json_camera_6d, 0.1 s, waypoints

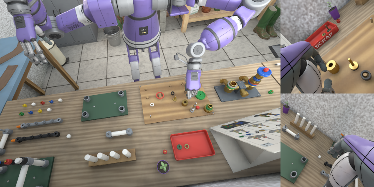R -391 -175 559, 10 52 85, 14 84 -53, 96, tips 15 -12 123, 21 106 124, 4 106 125, -13 107 122. L 247 1 708, 9 58 81, 5 -81 58, 10, tips 17 -30 106, 18 -65 107, 7 -44 74, -10 -41 66. Base. Camera 663, -9 -52 -85
{"right": {"position": [-0.391, -0.175, 0.559], "rotation": [0.986, -0.168, -0.009, 0.138, 0.837, -0.529], "gripper": 0.096, "thumb": [0.015, -0.012, 0.123], "index": [0.021, 0.106, 0.124], "middle": [0.004, 0.106, 0.125], "ring": [-0.013, 0.107, 0.122]}, "left": {"position": [0.247, 0.001, 0.708], "rotation": [-0.995, 0.008, 0.103, 0.054, -0.813, 0.580], "gripper": 0.010, "thumb": [0.017, -0.030, 0.106], "index": [0.018, -0.065, 0.107], "middle": [0.007, -0.044, 0.074], "ring": [-0.010, -0.041, 0.066]}, "base": [0.000, 0.000, 0.000]}

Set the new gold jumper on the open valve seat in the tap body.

{"right": {"position": [-0.390, -0.175, 0.559], "rotation": [0.986, -0.166, -0.006, 0.137, 0.837, -0.530], "gripper": 0.096, "thumb": [0.015, -0.012, 0.123], "index": [0.021, 0.106, 0.124], "middle": [0.004, 0.106, 0.125], "ring": [-0.013, 0.107, 0.122]}, "left": {"position": [0.215, 0.005, 0.702], "rotation": [-0.994, -0.003, 0.114, 0.069, -0.814, 0.577], "gripper": 0.010, "thumb": [0.017, -0.028, 0.106], "index": [0.018, -0.065, 0.107], "middle": [0.007, -0.044, 0.074], "ring": [-0.010, -0.040, 0.065]}, "base": [0.000, 0.000, 0.000]}
